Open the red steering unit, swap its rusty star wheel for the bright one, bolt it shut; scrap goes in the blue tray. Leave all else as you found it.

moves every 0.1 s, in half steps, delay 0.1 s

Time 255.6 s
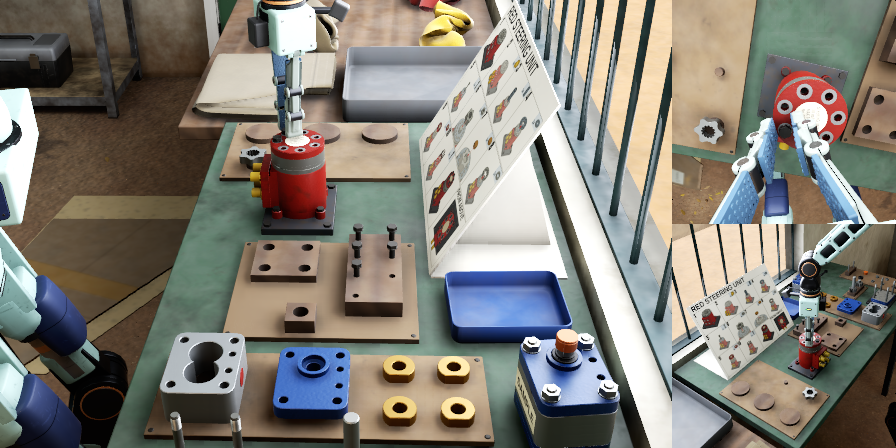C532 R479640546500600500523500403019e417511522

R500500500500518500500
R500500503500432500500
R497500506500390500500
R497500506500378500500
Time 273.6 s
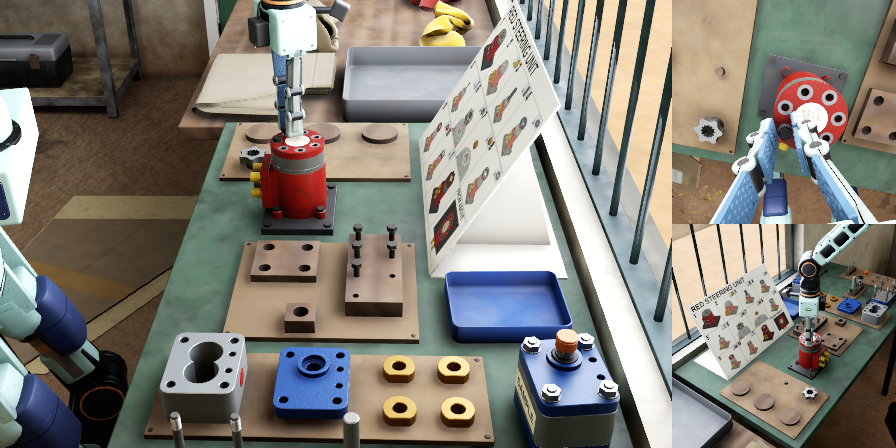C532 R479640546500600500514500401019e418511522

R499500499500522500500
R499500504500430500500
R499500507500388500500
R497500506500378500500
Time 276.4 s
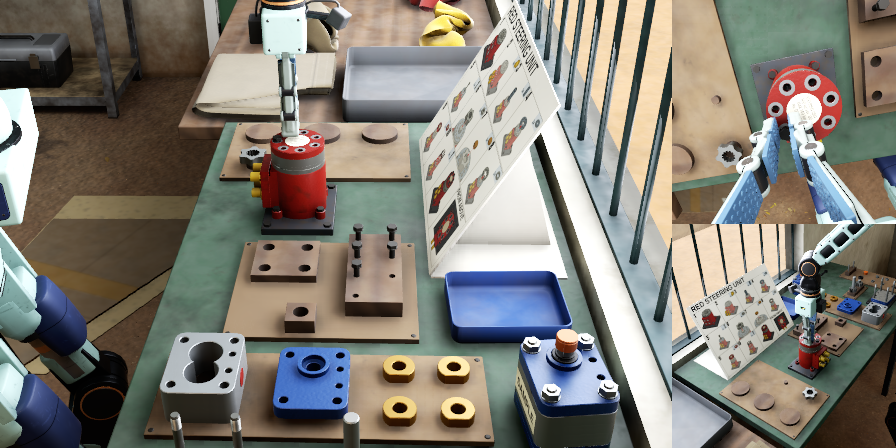C532 R479640545500600500508500400012e417511523

R499500504500420500500
R497500506500402500500
R496500504500400500500
R496500504500400500500
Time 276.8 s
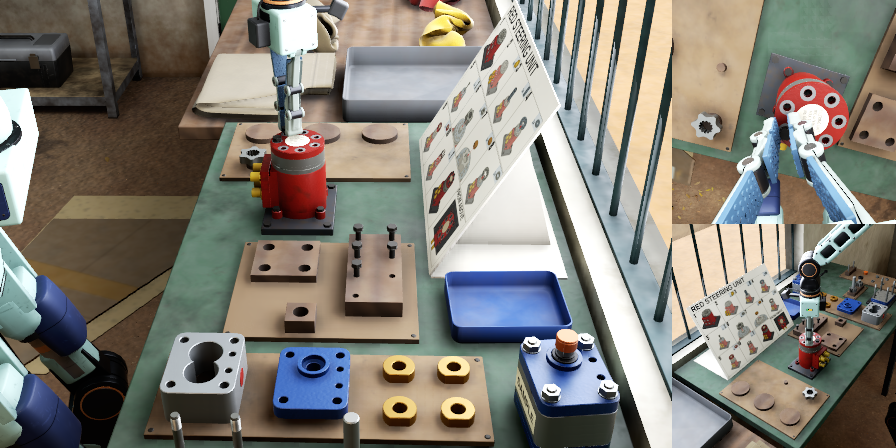C532 R479640547500600500565500424012e418511519

R496500502500400500500
R496500502500402500500
R494500500500400500500
R494500500500400500500
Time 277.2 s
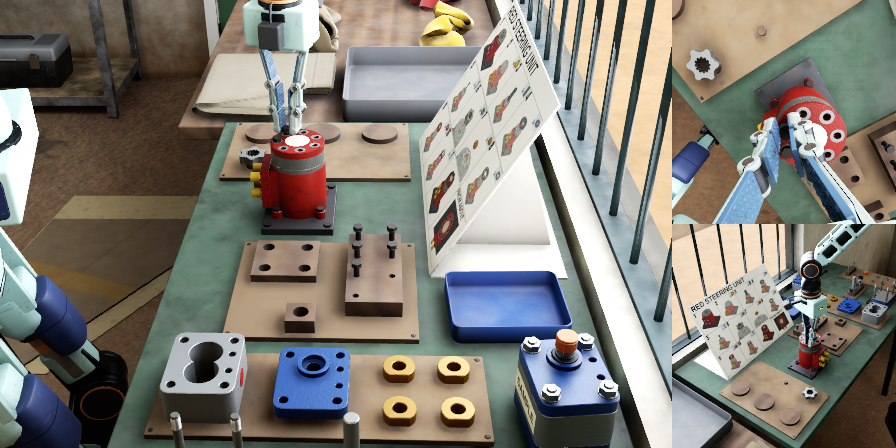C532 R477640547500600500600500499012e420511514

R496498499500410500500
R497494497499442501500
R499490499
R501494499500498500500
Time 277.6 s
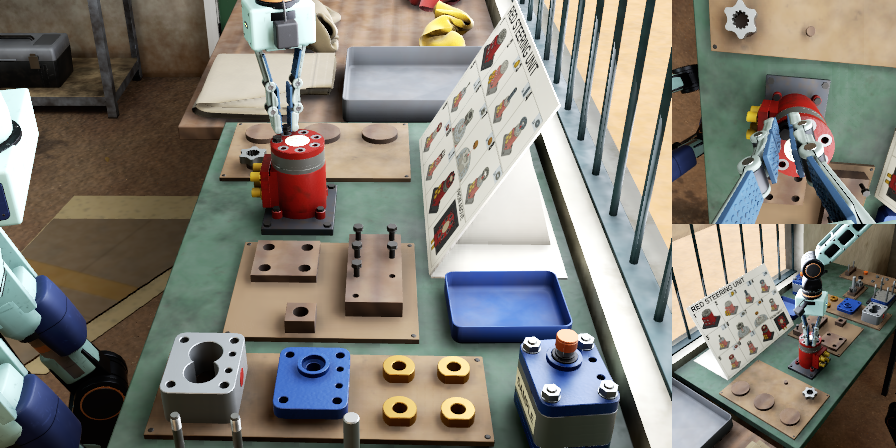C532 R477639547500600500594500533012e421511511

hold
R500500500
hold
R500496500
R500484500
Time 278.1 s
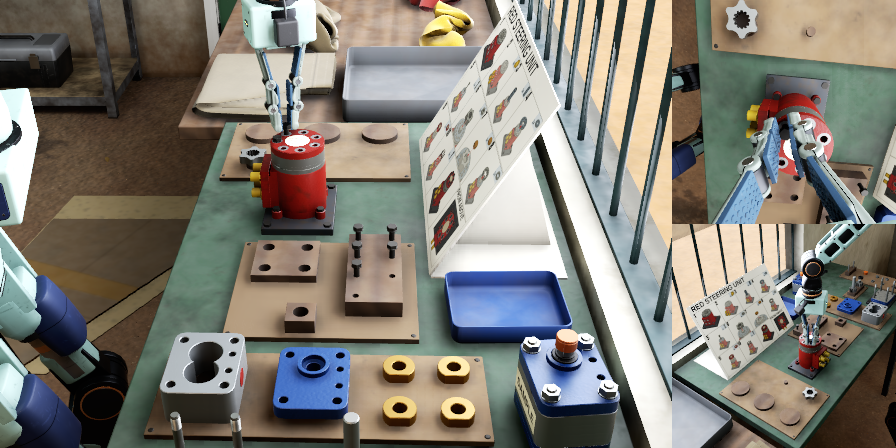C532 R477638547500600500594500533012e420510511

R499468499
R499456499
R501448499
R503452494499504501500
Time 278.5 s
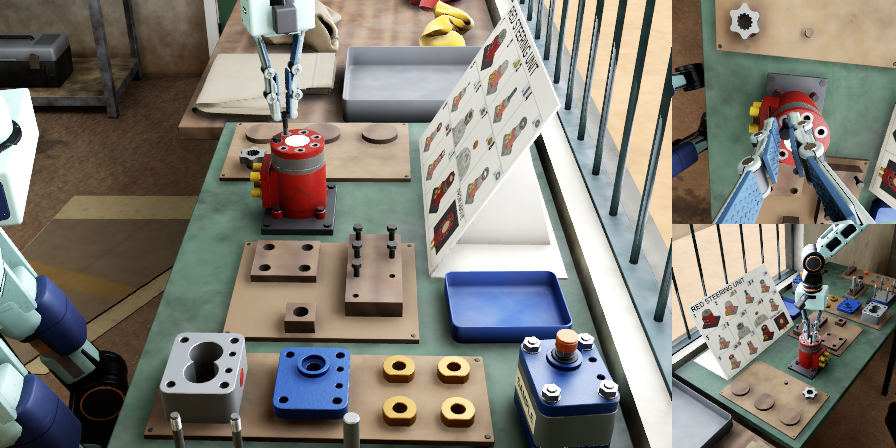C532 R477629547500600500594500533012e415507510

R508462486499508501500
R520474470500516500500
R533488451500526500500
R547498429501538501500
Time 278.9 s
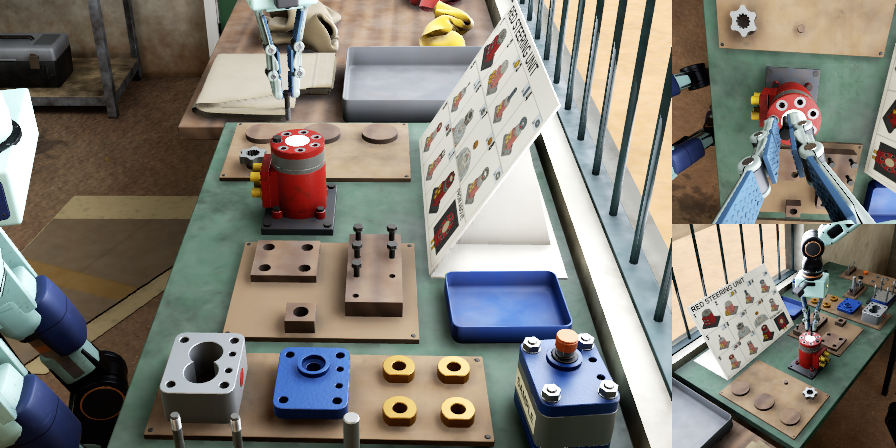C532 R481623540500600500598500521012e414506507

R560504413500546500500
R564514403500552500500
R565526402500554500500
R567538403499552499500
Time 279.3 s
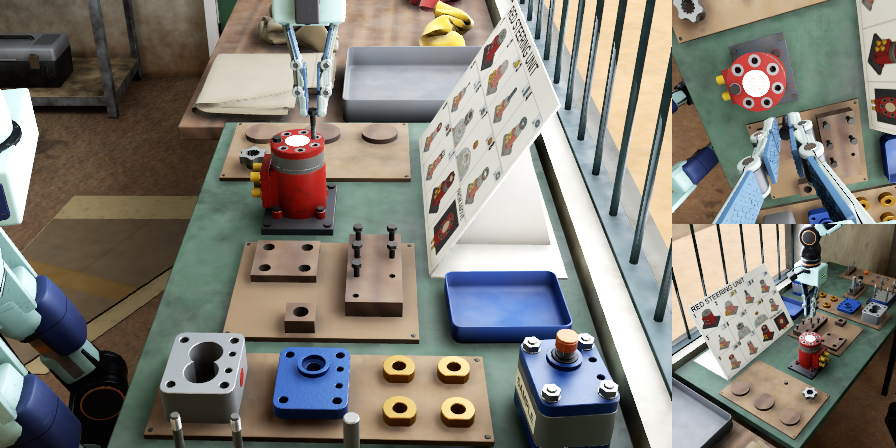C532 R494626520499600500599501484012e421510503

R565544402499552499500
R564546403500552497500
R564546403500552497500
R558542415499546499500
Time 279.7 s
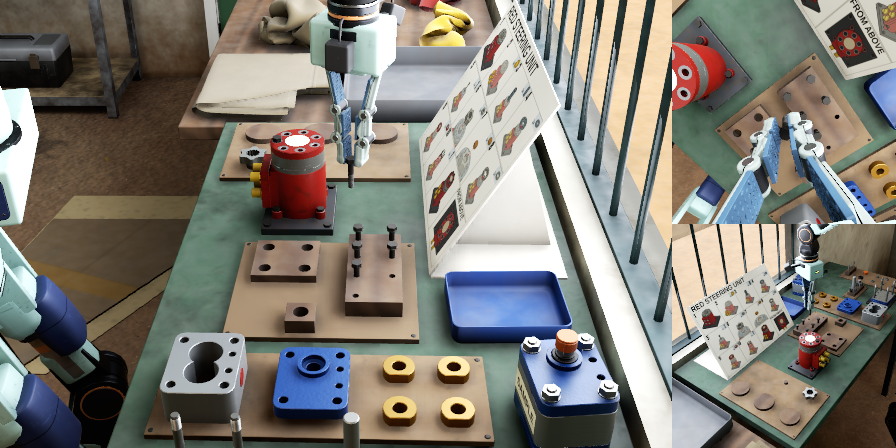C532 R508636499499600501585501447012e434520497

R550538426499540499500
R538530445499530499500
R524524463500520497500
R512524481499512499500
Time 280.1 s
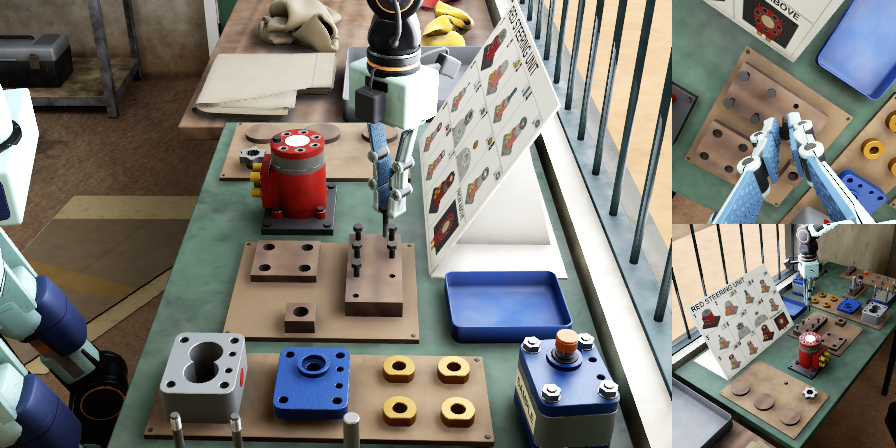C532 R517643486499600500570501428012e442528493

R505524494499504499500
R501516501
hold
hold
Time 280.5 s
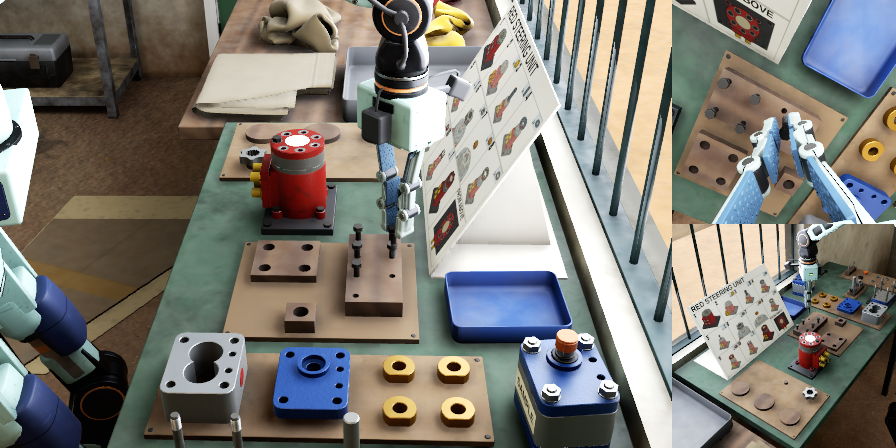C532 R517647485500600500568500427012e443530493

hold
R500514500
R499528501
R499534501
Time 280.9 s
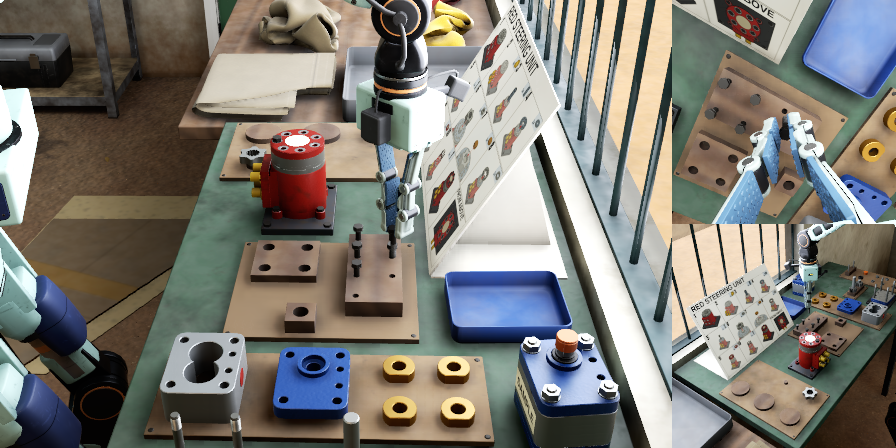C532 R517650485500600500568500427012e444531493

R499530501
R500526500
R500522500
R500514500
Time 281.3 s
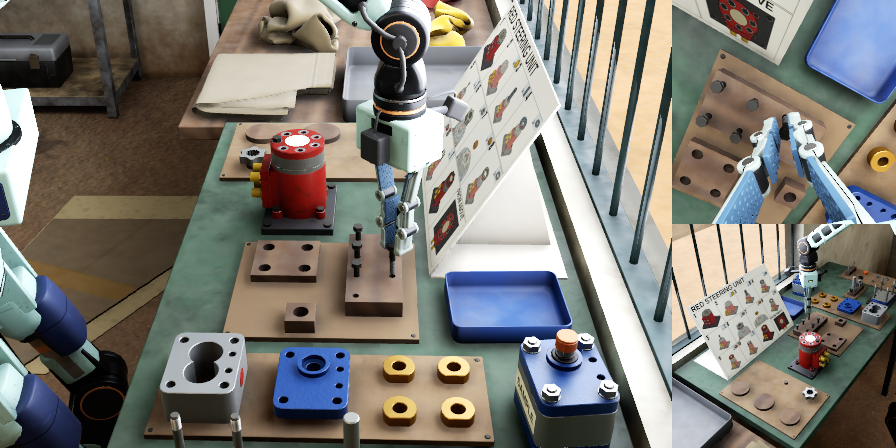C532 R517656485500600500568500427012e446534492

hold
hold
R500508500
R500520500
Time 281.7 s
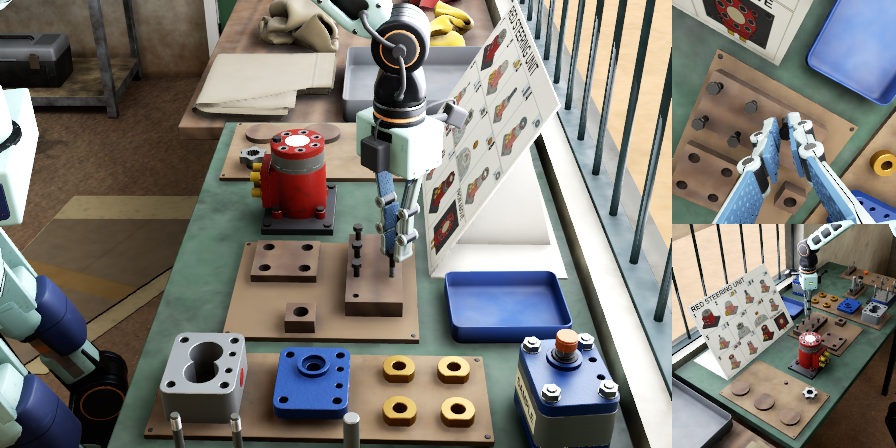C532 R517658485500600500568500427012e446534492

R500524500
R500518500
R500510500
hold
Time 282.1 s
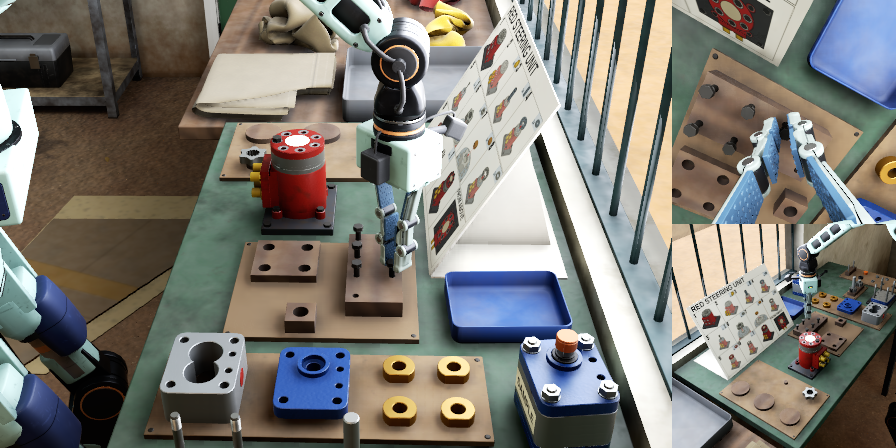C532 R517661485500600500568500427012e448536492

hold
R500500500500500500510
hold
hold
hold
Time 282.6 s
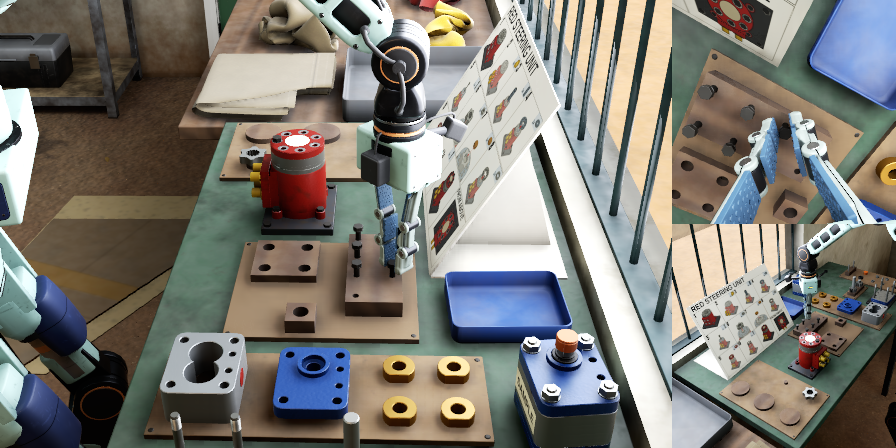C532 R517661485500600500568500427022e448536492

R500498500
R499484501e495490509
R496468504500504500497
R486464517500514500500
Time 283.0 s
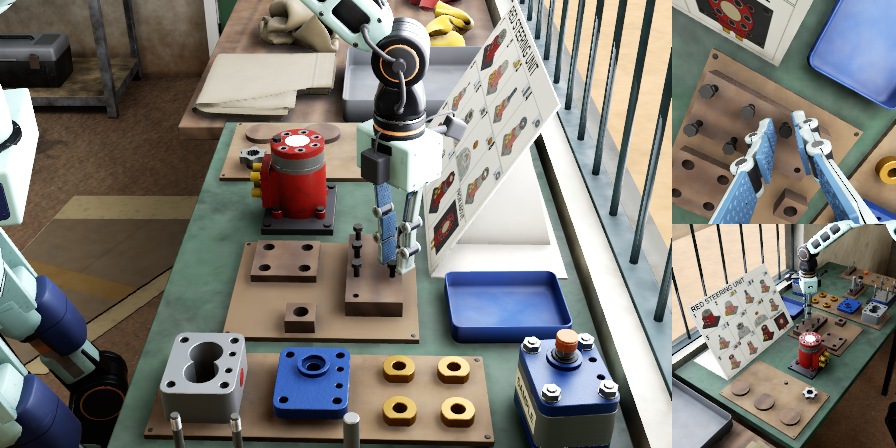C532 R517657486500600500567500426021e447534494

R473466532500524500500
R458462556500536500500
R444456574500550500500
R434452584500558503500
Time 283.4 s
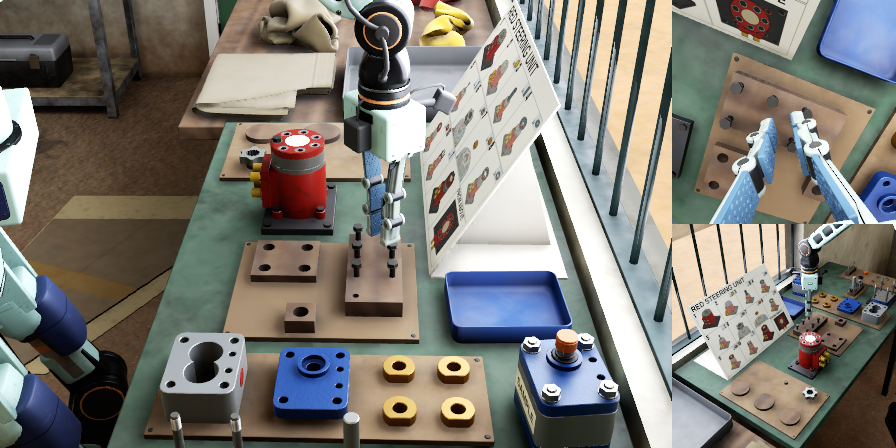C532 R508649497501600500545500411019e438524502

R429448590500564503500
R425446594500568503500
R424448596500568503500
R425458597500568503500
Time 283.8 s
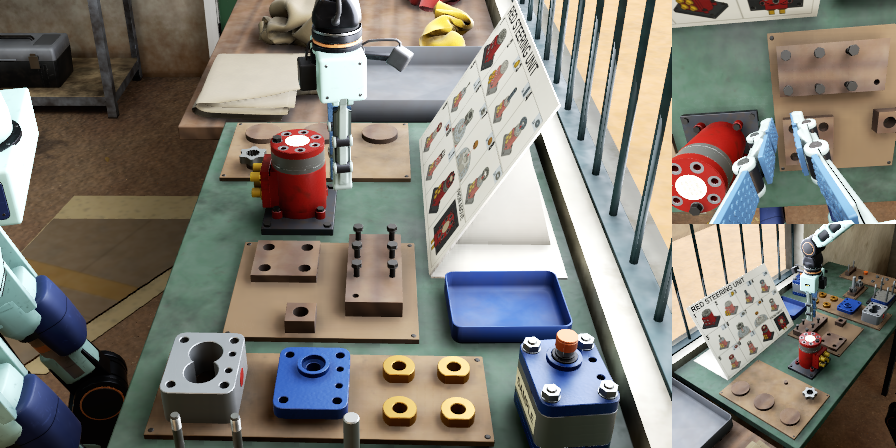C532 R493637517501600500497500400019e423512514

R425472594500566503500
R437488581500558503500
R450498565501548501500
R467510543501532501500
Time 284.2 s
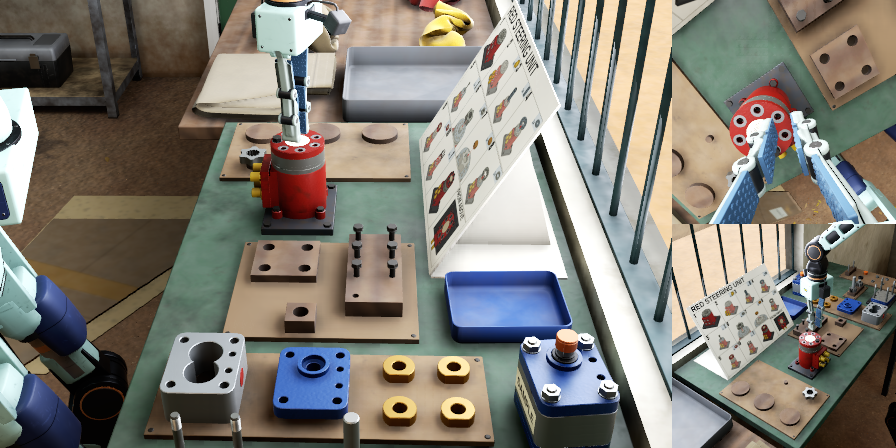C532 R480633533500600500458500409019e411507521

R481520526500518503500
R492530512500508503500
R499530504
R500518500
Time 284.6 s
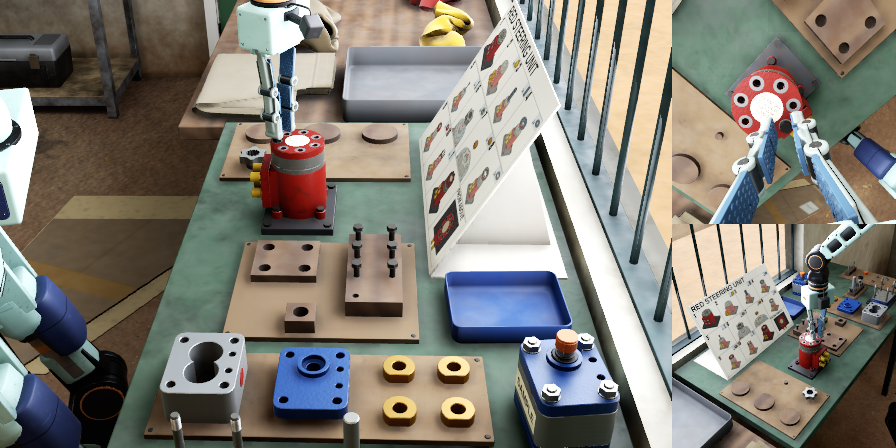C532 R476638539500600500447500415019e413509524

hold
R500500500
hold
R500500500500500500490
hold
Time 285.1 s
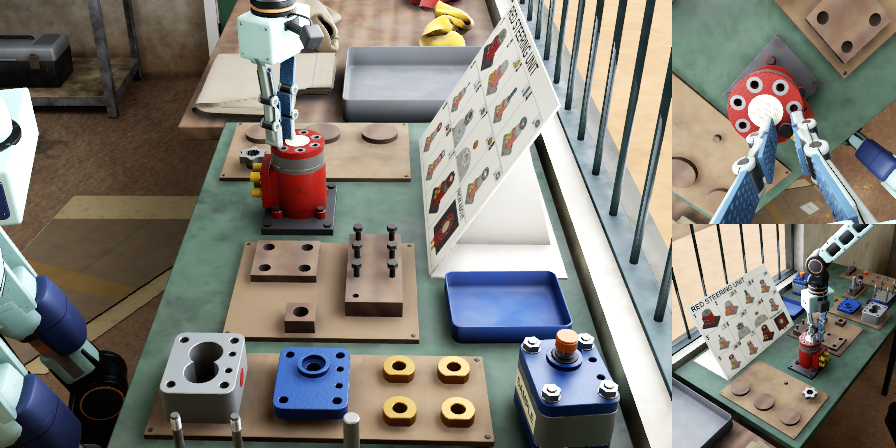C532 R476640539499600500447500415018e413509524

R500498500500492500500
R501498501501456499500
R502498504501418499495
R502498504499400499495
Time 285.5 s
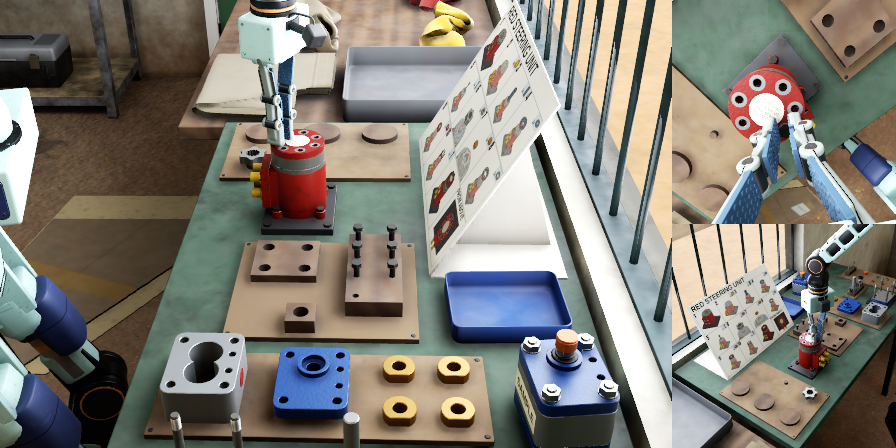C532 R476640539500600501467500406012e414509522

R500498506500394500500
R500498506500396500500
R499498504501398499500
R499498504501398499500
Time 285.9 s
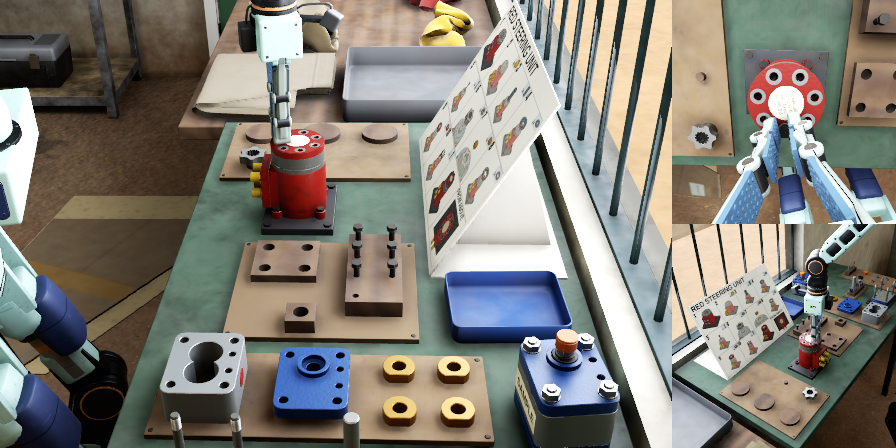C532 R476640540500600500552500415012e416509518

R497498503500396500500
R496498502500396500500
R496498502500404500500
R497498500500442500500
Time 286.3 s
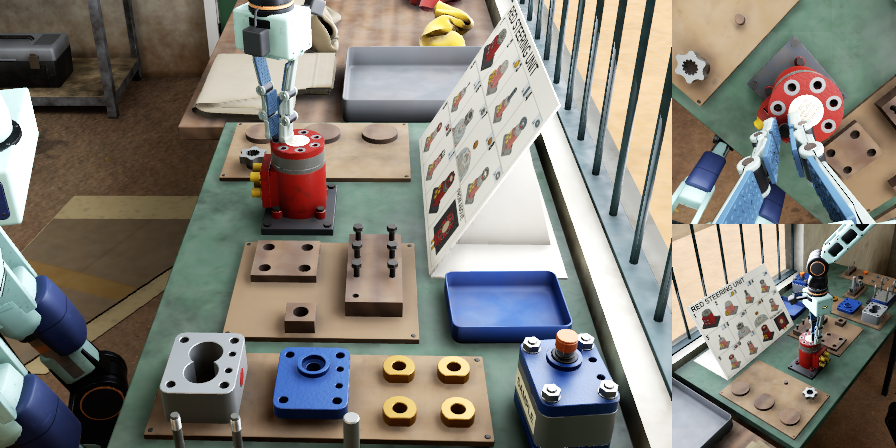C532 R475640541500600500594500467012e417509513

R500498500500488500510
R504498498500546500507
R506498497500594500500
R503502497501616501500
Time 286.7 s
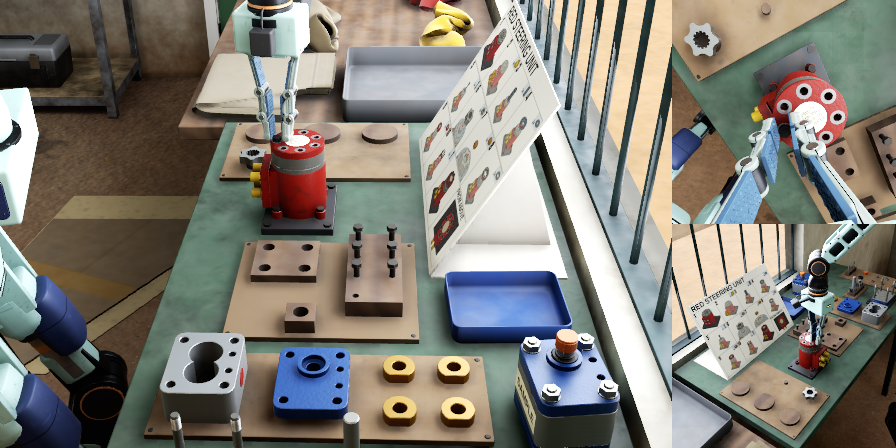C532 R475639541500600500591500460019e416509515

R503502497501618501500
R503500494499620501500
R503500494499618501500
R500500494500618500500e488502530
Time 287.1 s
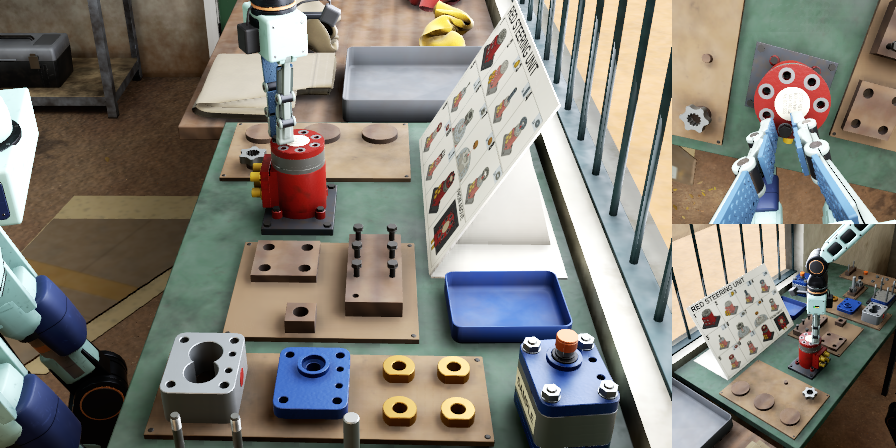C532 R476639540500600500525500403019e415509520

R498500493500618500500
R497500494500618500500
R498502496500602500489
R500500500500520500500
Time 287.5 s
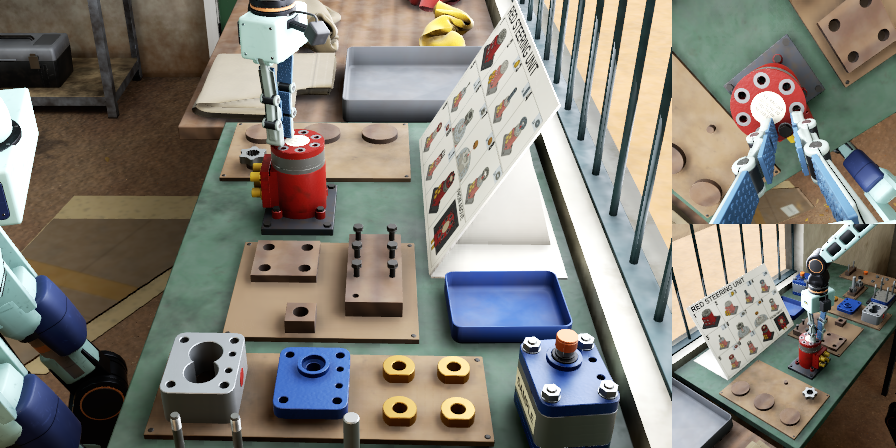C532 R476640538500600500436500423017e412509525

R502500504500432500500
R503498506500390500500
R502498507500380500500
R500498506500380500495
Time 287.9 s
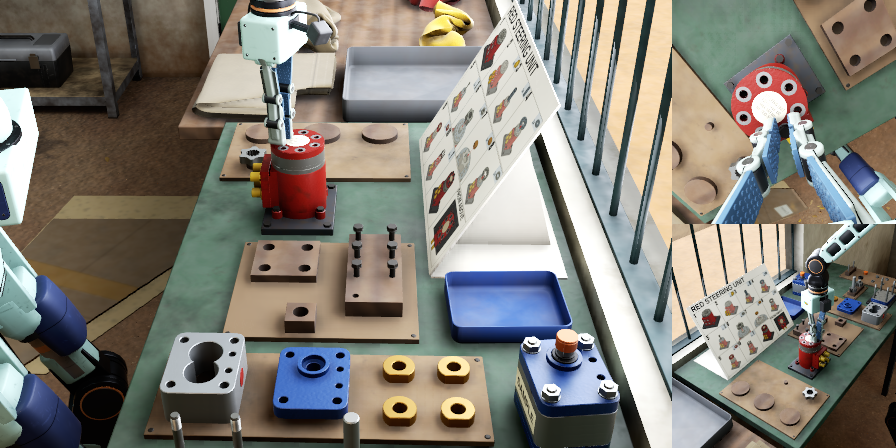C532 R476640539500600500486500401012e414509522

R499498507501378499500
R497498506501380499500
R496498504500382500500
R494498503500382500500
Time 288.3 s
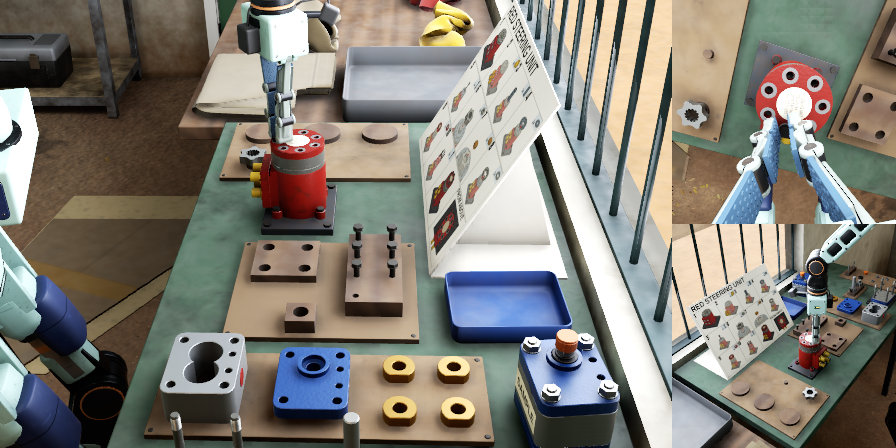C532 R476640541500600500577500437012e416509516

R496498502501392501500
R497498500501430501500
R500498500500484500510
R503500497500546500507
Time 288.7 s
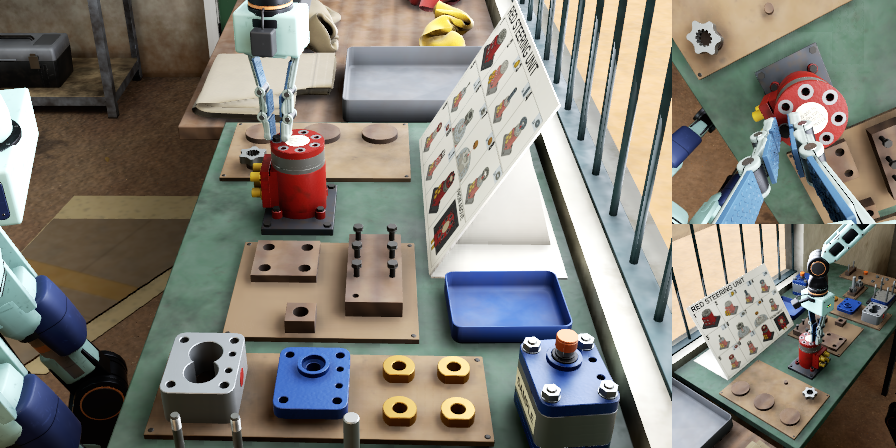C532 R475640541500600500598500483012e417509513

R504500498500594500500
R504500498500612500500
R504500496500618500500
R503500494500618500500
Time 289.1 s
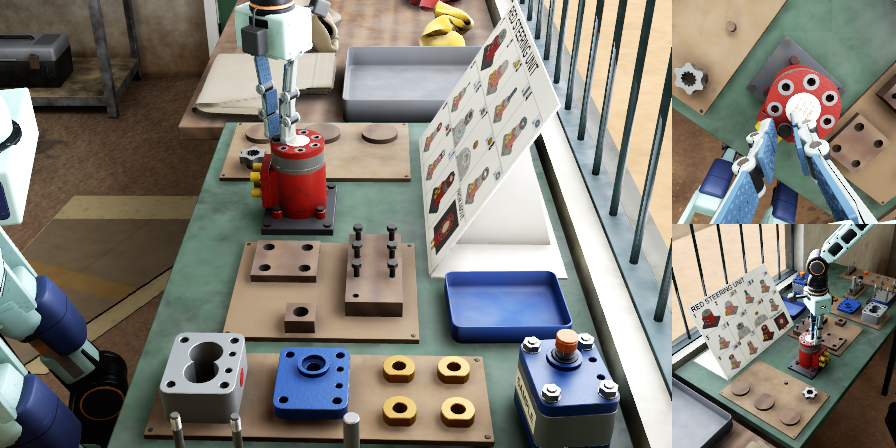C532 R476639541500600500566500425019e415509517

R503502494499620501500
R500502494500618503500
R500500494500620500500
R497500494500616500500
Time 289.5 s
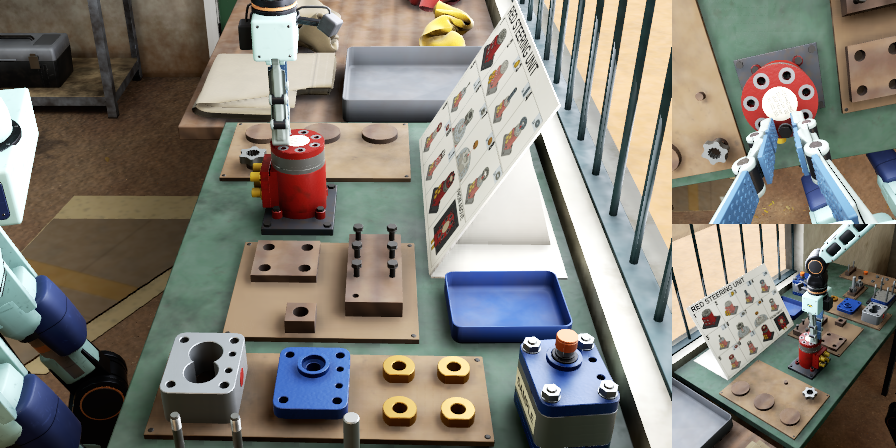C532 R476640539499600500480500402019e414509523

R496500496500600500489
R500500497500518500500
R503500503500430500500
R503500506500388500500
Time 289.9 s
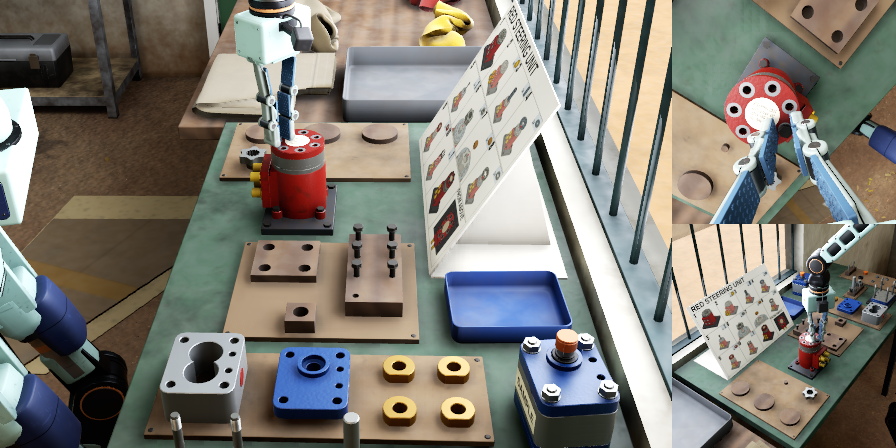C532 R476640539500600500455500411013e414509523

R503500506500380500500
R502498507501380499495
R500498506501380499500
R497498506501380499500
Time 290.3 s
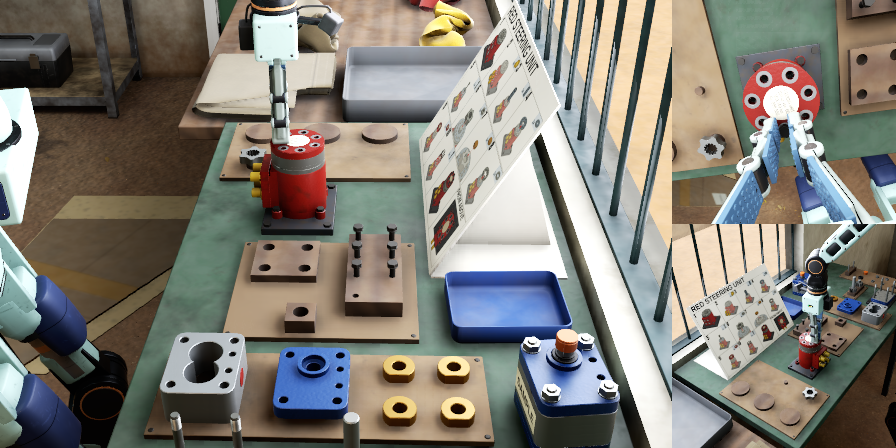C532 R476640540500600500531500405012e416509518

R497500506501382499500
R496500504500382500500
R496500502500388500500
R497500500501432501500
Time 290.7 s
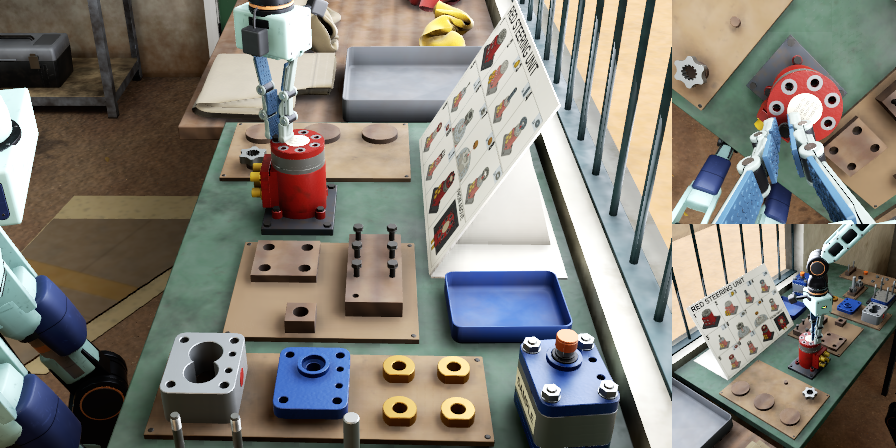C532 R475640541500600500597500474012e417509513

R500500500501478501500
hold
hold
R503500500500550500510
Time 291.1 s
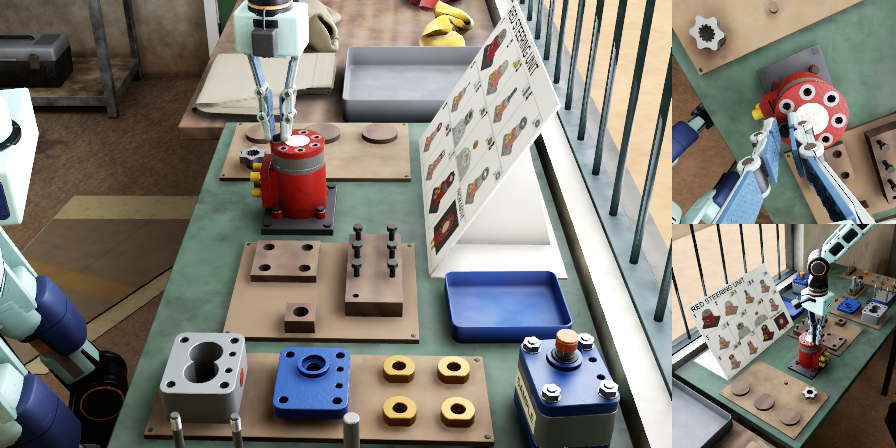C532 R475640541500600500599500484012e417509512

R507500498500600500507
R506500497500616500500
R504500496500618500500e490500531
R503500494499618501500
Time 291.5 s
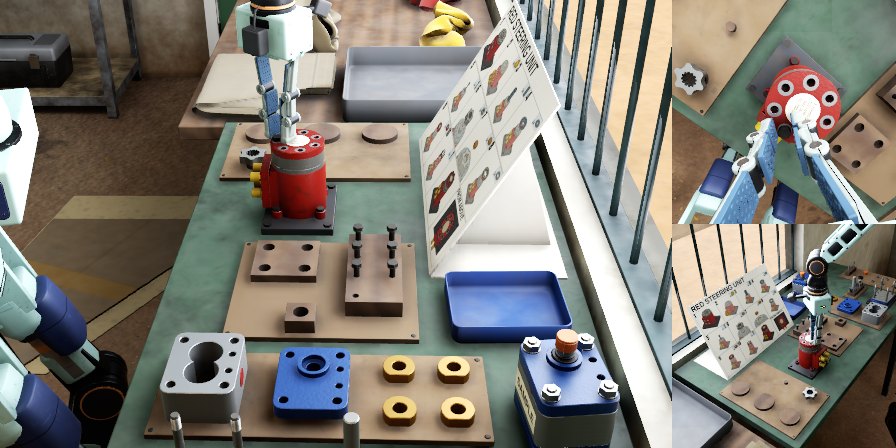C532 R476640540500600500566500424019e416509517

R501500496499620501500
R500500494500620500500
R498500493500618500500
R498500493500618500500
